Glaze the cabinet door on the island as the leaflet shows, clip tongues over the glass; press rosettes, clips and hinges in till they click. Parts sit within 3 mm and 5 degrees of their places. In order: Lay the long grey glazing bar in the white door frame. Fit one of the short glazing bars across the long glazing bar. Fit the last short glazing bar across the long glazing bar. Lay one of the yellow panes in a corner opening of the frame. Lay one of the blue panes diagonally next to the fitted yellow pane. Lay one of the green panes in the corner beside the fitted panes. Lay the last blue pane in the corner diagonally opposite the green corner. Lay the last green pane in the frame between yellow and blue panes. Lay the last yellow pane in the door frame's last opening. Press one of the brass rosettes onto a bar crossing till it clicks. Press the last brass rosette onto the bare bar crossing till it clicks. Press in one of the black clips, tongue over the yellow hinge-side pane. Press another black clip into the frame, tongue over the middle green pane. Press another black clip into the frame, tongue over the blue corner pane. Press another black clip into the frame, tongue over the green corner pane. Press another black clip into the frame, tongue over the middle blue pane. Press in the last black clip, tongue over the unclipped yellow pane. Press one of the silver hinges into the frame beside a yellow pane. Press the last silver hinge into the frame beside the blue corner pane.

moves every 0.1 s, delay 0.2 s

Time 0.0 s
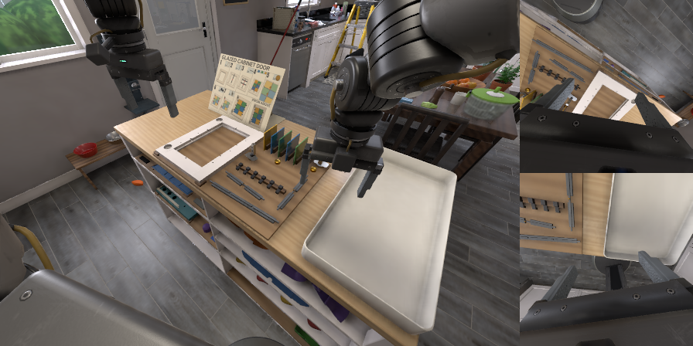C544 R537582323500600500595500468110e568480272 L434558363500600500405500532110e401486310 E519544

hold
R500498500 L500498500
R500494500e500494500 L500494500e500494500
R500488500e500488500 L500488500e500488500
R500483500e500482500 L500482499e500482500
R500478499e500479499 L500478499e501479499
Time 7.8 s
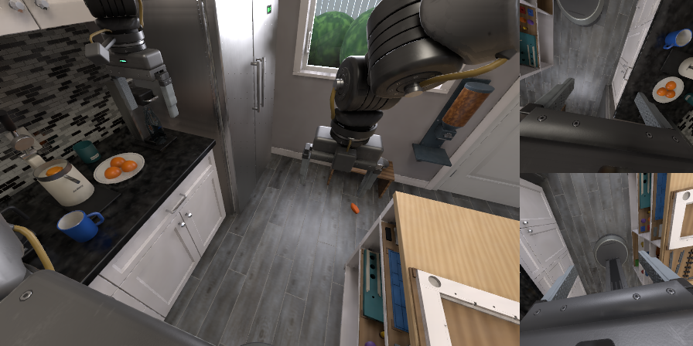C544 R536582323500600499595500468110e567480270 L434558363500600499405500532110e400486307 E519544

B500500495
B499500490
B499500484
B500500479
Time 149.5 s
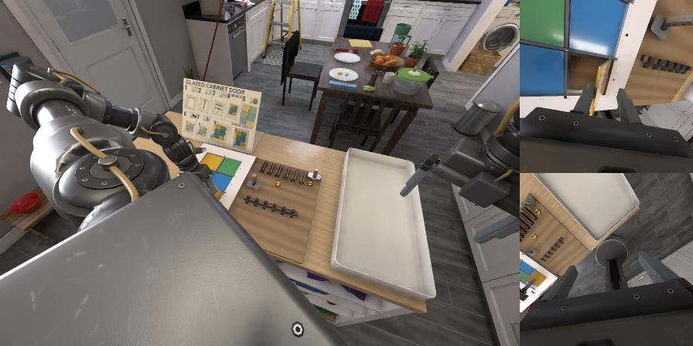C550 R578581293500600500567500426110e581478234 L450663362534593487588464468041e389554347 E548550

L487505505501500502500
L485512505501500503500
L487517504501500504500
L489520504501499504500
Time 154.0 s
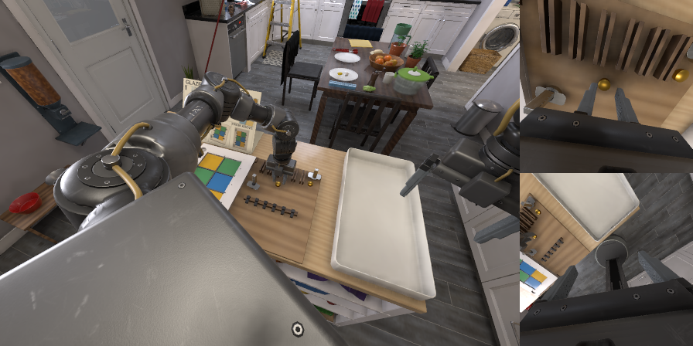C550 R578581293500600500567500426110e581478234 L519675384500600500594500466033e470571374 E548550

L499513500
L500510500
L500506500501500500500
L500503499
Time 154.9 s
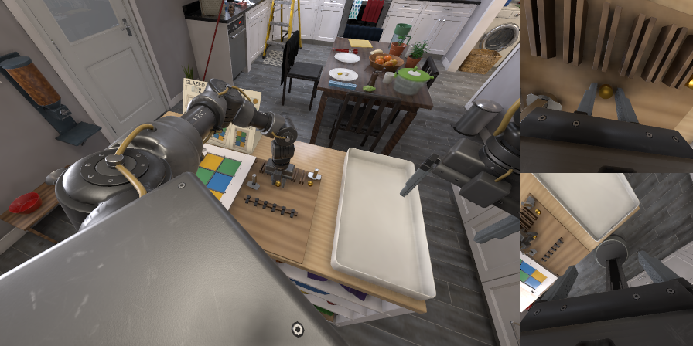C550 R578581293500600500567500426110e581478234 L519681384500600500594500466033e471574373 E548550

hold
hold
hold
L500492500
L500484500
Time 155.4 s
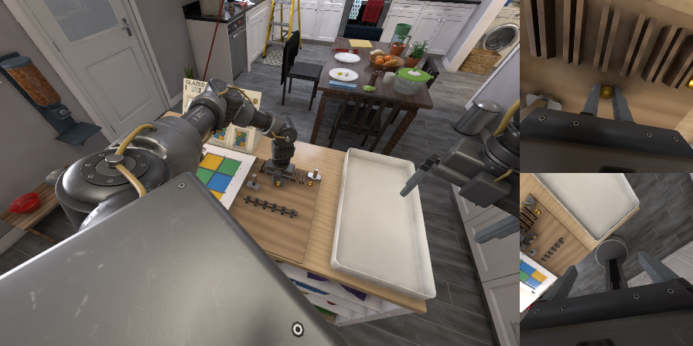C550 R578581293500600500567500426110e581478234 L519681384500600500594500466023e471574373 E548550

L498475500
L494469499
L483465499e477476506
L471466498e466476505
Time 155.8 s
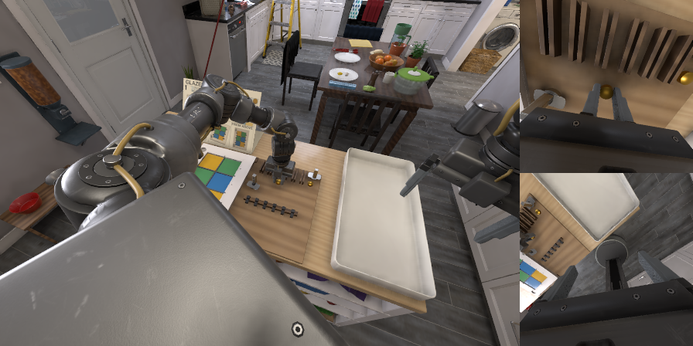C550 R578581293500600500567500426110e581478234 L517671384500600501594500466023e467569375 E548550

L459475497e458481503
L452487497
L449497497
L449502497
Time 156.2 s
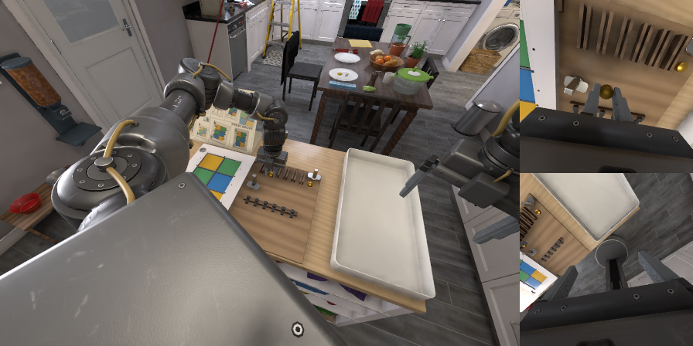C550 R578581293500600500567500426110e581479234 L504661384500600501594500466023e450560376 E548550

L449505496
L449505496
L449504496
L449504496
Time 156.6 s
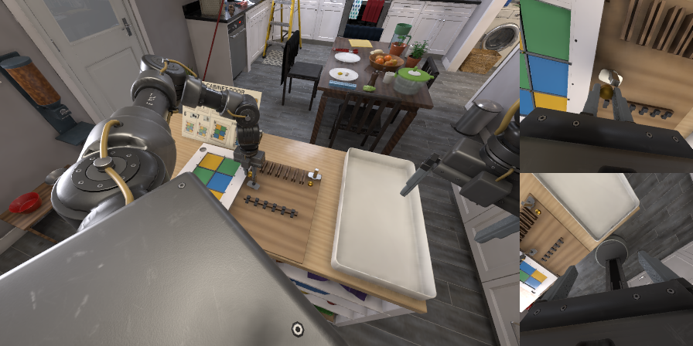C550 R578581293500600500567500426110e581478234 L480662382500600500594500466023e430560372 E548550

L448505497
L449506497
L451507497
L453509497
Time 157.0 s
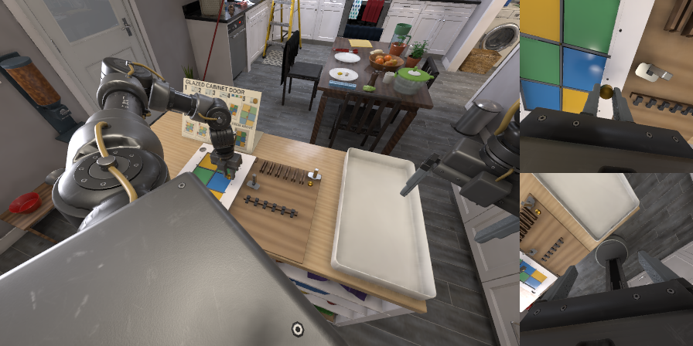C550 R578581293500600500567500426110e581478234 L461664381500600500594500466023e412558364 E548550

L460511497
L469513498
L480514499
L490514499
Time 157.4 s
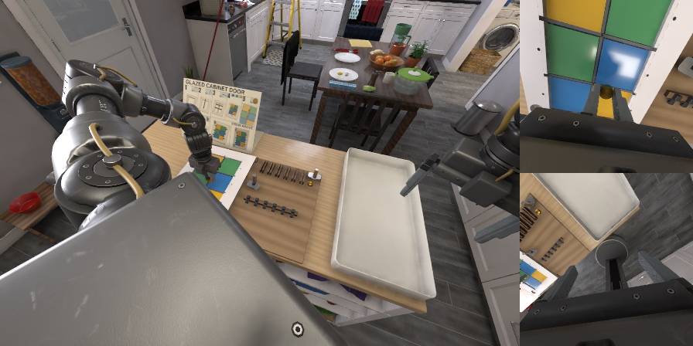C550 R578580293500600500567500426110e581478234 L443668380500600500594500466023e402557358 E548550

L497511499
L499508500
L500504500
hold
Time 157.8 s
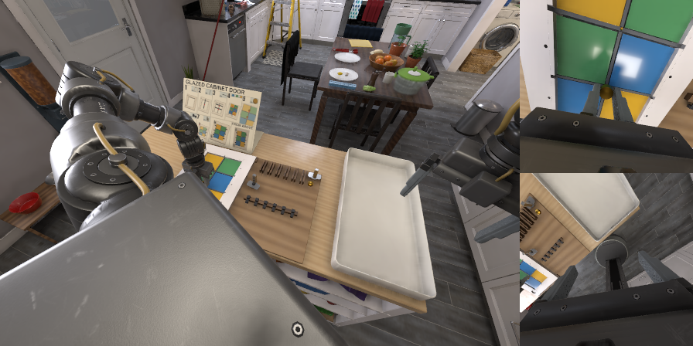C550 R578581293500600500567500426110e581478234 L438674379500600500594500466023e403558358 E548550

hold
L500500500
hold
hold
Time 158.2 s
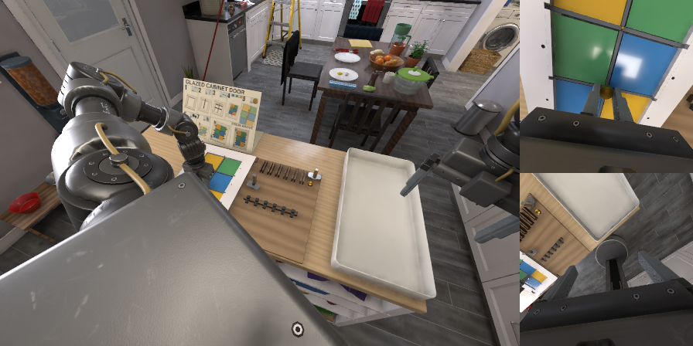C550 R578580293500600500567500426110e581478234 L438674380500600500594500466023e403558359 E548550

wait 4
L500500499
L501502499500501500500
L501504499
L500504499
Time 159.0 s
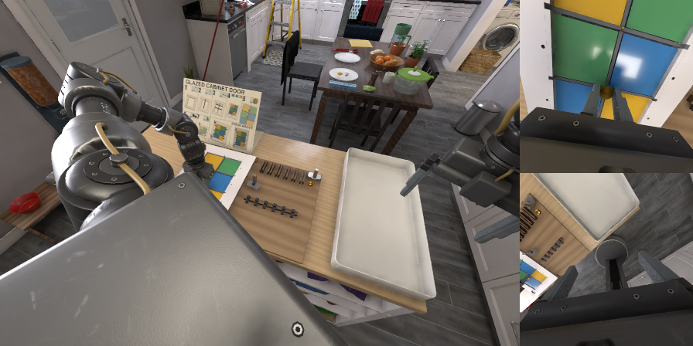C550 R578581293500600500567500426110e581478234 L438675379500600500594500466023e403559359 E548550

L500504499
L500504500
L500504500
L500504500
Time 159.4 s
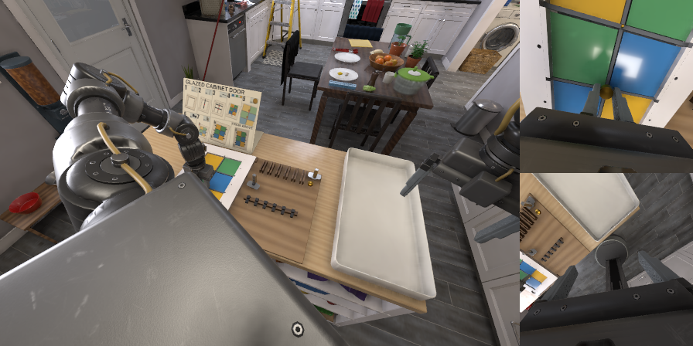C550 R578581293500600500567500426110e581478234 L438677379500600500594500465023e404559359 E548550

L500505500
L500507500
L500509500
L500511500
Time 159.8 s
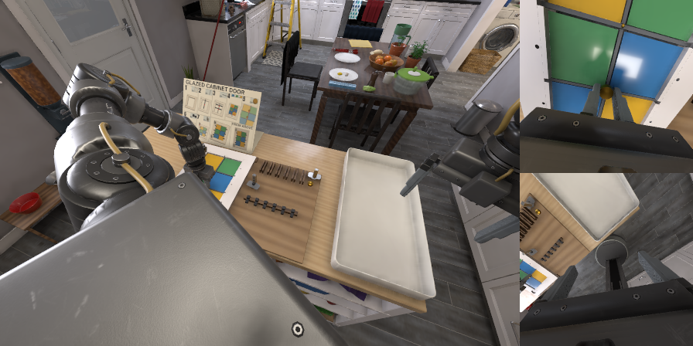C550 R578581293500600500567500426110e581478235 L438677380500600501594500465023e405560361 E548550

L500511500499500500500
L500501501
hold
hold
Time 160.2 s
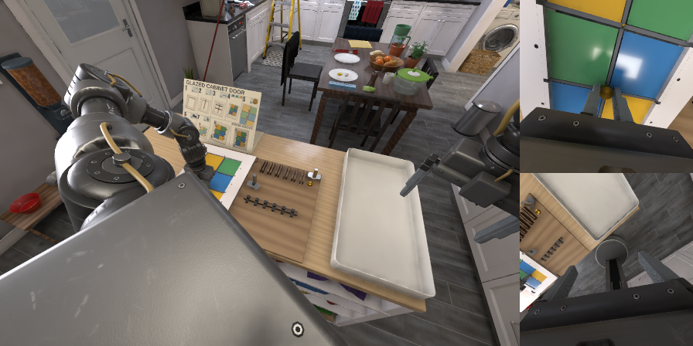C550 R578581294500600500567500426110e581479235 L438678380500600501594500465023e405560361 E548550

hold
L500501501501500500500
hold
L500501500500500500510
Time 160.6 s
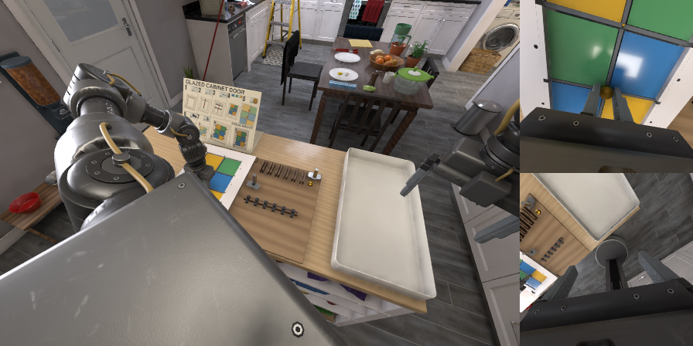C550 R578580293500600500567500426110e581478235 L438677380500600500594500465023e405560360 E548550

L500501500500500500508
hold
hold
hold
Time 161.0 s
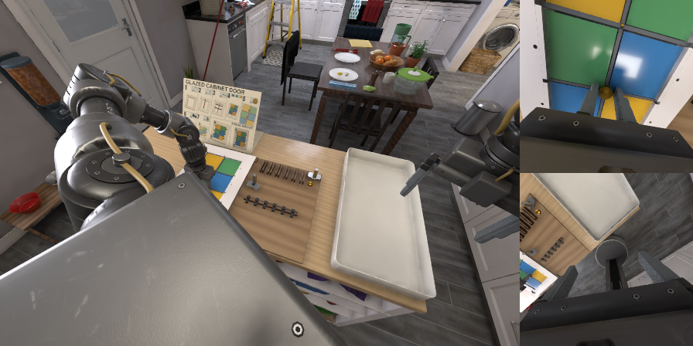C550 R578581293500600500567500426110e581478234 L438678379500600500594500465031e404560360 E548550

hold
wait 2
L499492500
L501482500
L508472500500501500500
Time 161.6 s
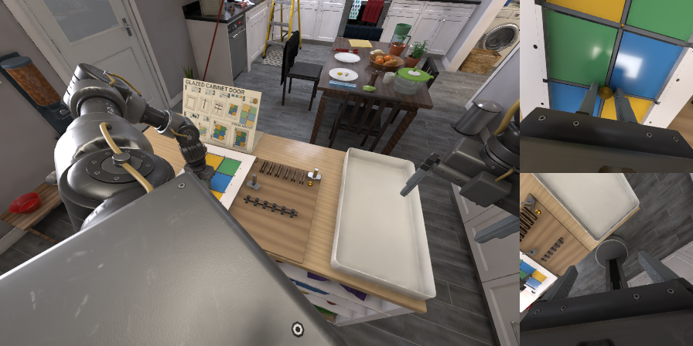C550 R578581293500600500567500426110e581478234 L438677379500600500594500465031e404559360 E548550

L517468500500503500500
L533472501500506500500
L547480501500509501500
L555489502499511501500
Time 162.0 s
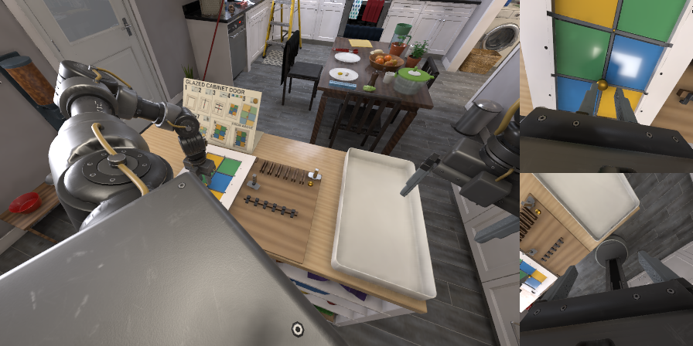C550 R578580293500600500567500426110e581478234 L443666379500600500593500463031e403557359 E548550

L557495503499511500503
L556499502500511500500
L555500501500511500500e549506521
L556499501500511500500e551503519
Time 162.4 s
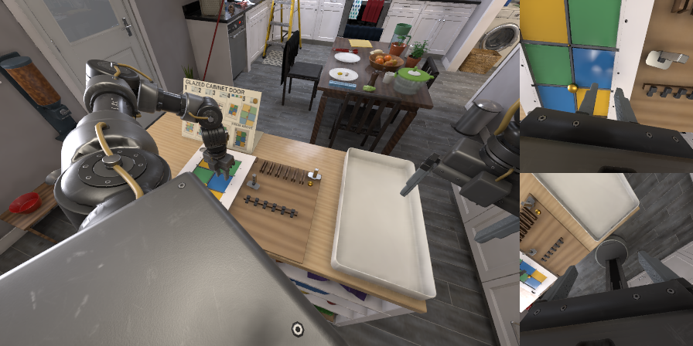C550 R578581293500600500567500426110e580478234 L466662380500600500586500449034e419560368 E548550

L556499501500511500500
L555499502500510500500
L557499502500510500500
L556500502500511500500
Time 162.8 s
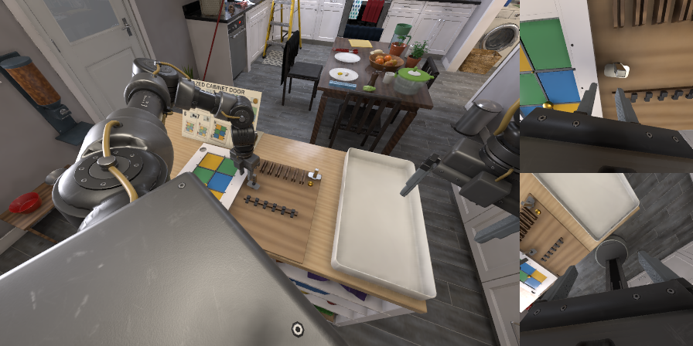C550 R578580293500600500567500426110e581478234 L490661381500600500576500435034e441562375 E548550

L556500502500511500500
L556499501500511500500
L556499501501511499500
L555500501501511499500
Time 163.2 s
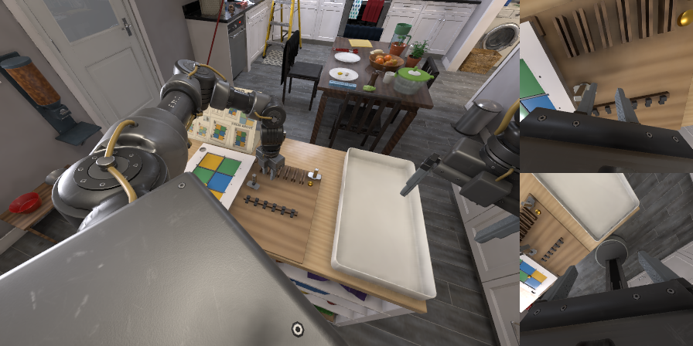C550 R578580293500600500567500426110e581478234 L514661382499600499565500424034e464564376 E548550

L555501502500510500500e558499489
L554504502500510500500
L552508502501510500500
L543515501501509500500
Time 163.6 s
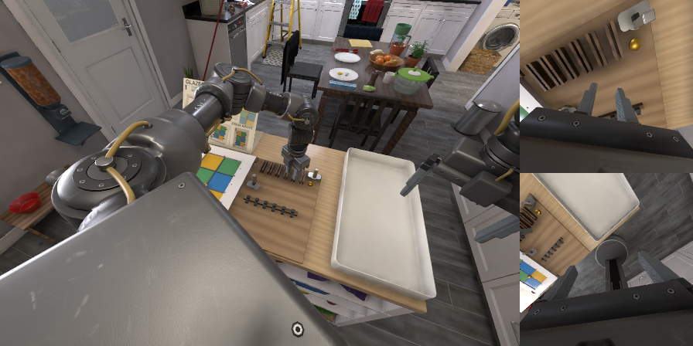C550 R578580293500600500567500426110e581478234 L537662383499600499553500415034e488564371 E548550

L532520501501506500500
L518522500500503499500
L507520500
L501514501
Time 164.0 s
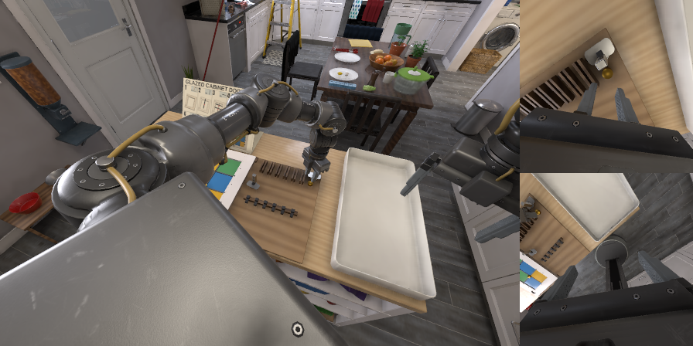C550 R578580293500600500567500426110e580478234 L554668383499600500543500409034e505570362 E548550

L500509500501501500500
L499504500
L500502500500500500500
L500501500
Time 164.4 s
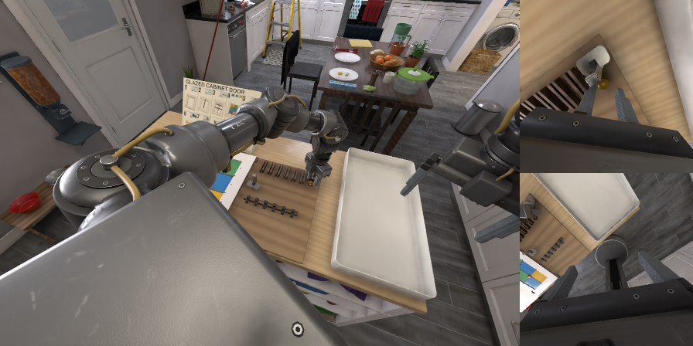C550 R578580293500600500567500426110e581478234 L555674383500600500541500409034e507573360 E548550

hold
hold
hold
L500503502
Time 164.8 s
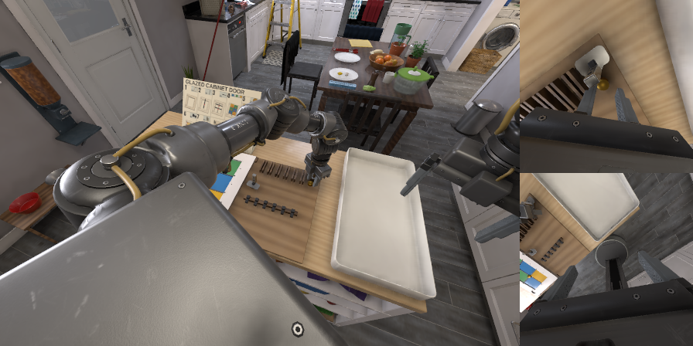C550 R578580293500600500567500426110e581478234 L555674383500600500542500409034e507574360 E548550

L500508504
L500512503
L500513502
L500510501
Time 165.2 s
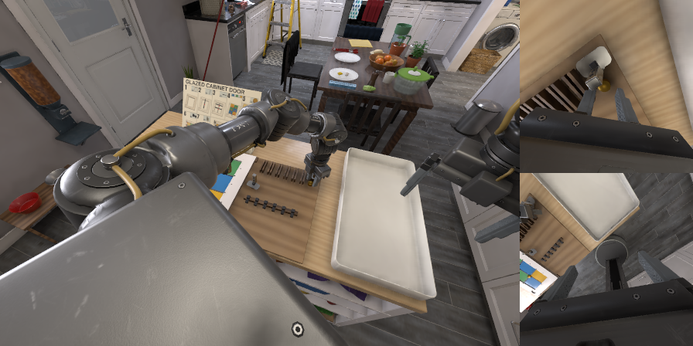C550 R578580293500600500567500426110e581478234 L555677384500600500542500409034e509576359 E548550

L500506500
L500502500
hold
L500500500501499500466
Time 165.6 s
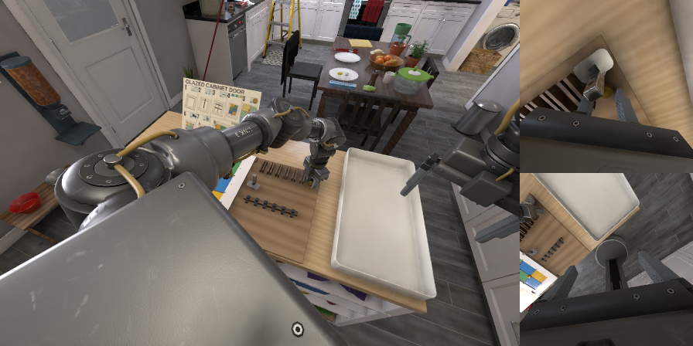C550 R578580293500600500567500426110e581478234 L555680384500600500542500409034e510579357 E548550

hold
L500500500500500500500
hold
hold
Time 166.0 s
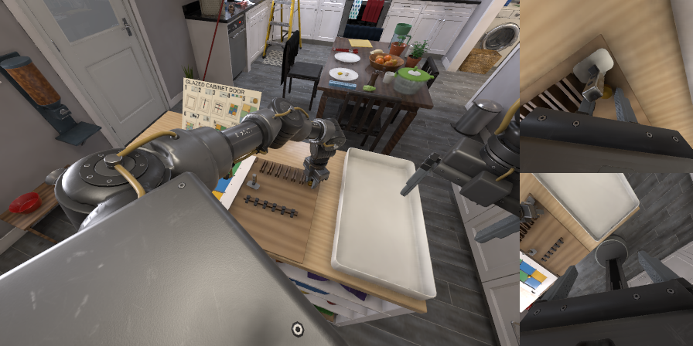C550 R578580293500600500567500426110e581478234 L555680385500600500542501409023e510579357 E548550

hold
L500493500
L499484500
L494475501
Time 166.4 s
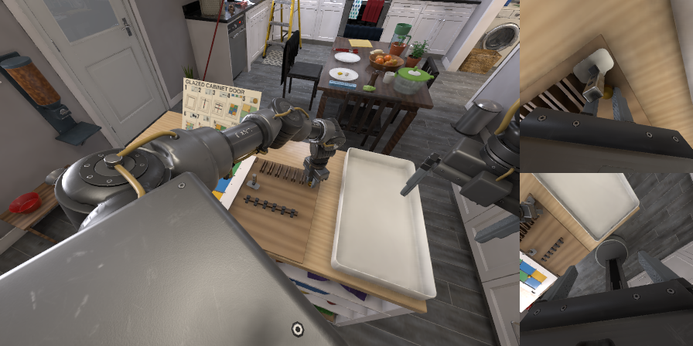C550 R578580293500600500567500426110e580478234 L555678385500600500542500409023e509578357 E548550

L486471501
L472471505
L458476507
L449484508
